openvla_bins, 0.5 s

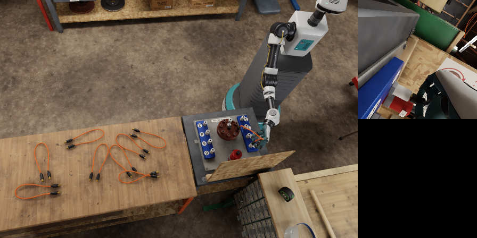R 440 145 1599, -93 37 -6, 36 84 -40, 1, tips 14 38 104, 18 62 108, 6 45 63, -10 43 56, -22 42 51. Base. Camera 2387, 10 -45 -89

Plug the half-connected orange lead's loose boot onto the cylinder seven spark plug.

129 126 121 127 129 126 0 128 128 128 128 128 128 128 128 128 128 128 128 128 128 128 128 128 128
